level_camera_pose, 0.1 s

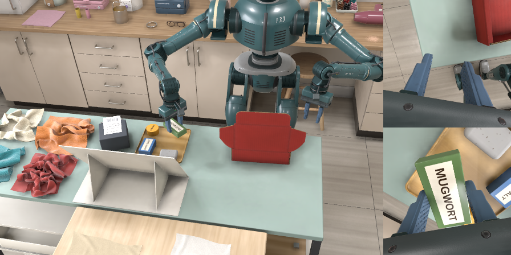R -144 1177 1347, 0 100 0, -76 0 -65, 48. L 416 1137 1313, -11 98 -17, -83 0 56, 41. Base. Camera 1273, -4 66 75, 100 6 0
R464794587500600500424500435048 L604784578489598483417500556041 B500500500

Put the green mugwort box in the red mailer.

R476789585500600500411500455039
